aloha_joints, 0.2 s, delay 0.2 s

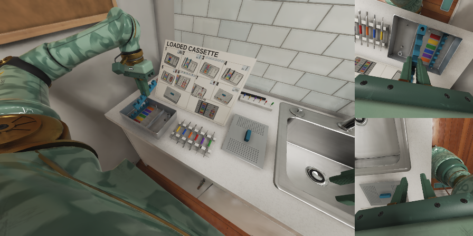R joints 99 58 -79 130 -123 123 110, 363 -230 169, 0 0 -100, -99 -17 0, 30. L joints 72 78 -51 118 145 -126 90, 377 365 163, -2 -14 -99, -10 99 -14, 11. Torso joints 342. Base. Head 34 50. Camera 128 43 464, 53 36 -77, 55 -83 0
[1.254, 1.368, -0.889, 2.060, 2.523, -2.205, 1.576, 0.10, 1.736, 1.015, -1.379, 2.267, -2.154, 2.153, 1.922, 0.27, 0.342, 0.000, 0.000, 0.000, 0.587, 0.874]

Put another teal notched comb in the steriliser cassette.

[1.165, 1.248, -1.027, 1.945, 2.458, -2.343, 1.567, 0.00, 1.736, 1.015, -1.379, 2.268, -2.153, 2.154, 1.923, 0.27, 0.342, 0.000, 0.000, 0.000, 0.587, 0.874]
